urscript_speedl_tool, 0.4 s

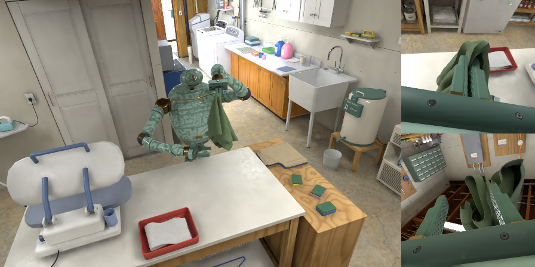R -25 928 1331, 98 -3 -18, 18 -1 98, 60. L 58 582 1367, -3 46 -89, -100 -1 3, 4. Base. Camera 1162, -4 51 86, 100 8 0

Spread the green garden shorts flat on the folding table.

speedl(in_tool([-0.018, 0.001, 0.052, -0.18, -0.05, 0.03]), a=5) # right
rq_move(122) # right
speedl(in_tool([0.000, 0.000, 0.000, 0.00, 0.00, 0.00]), a=5) # left
rq_move(255) # left
set_base([0.000, 0.000, 0.000])
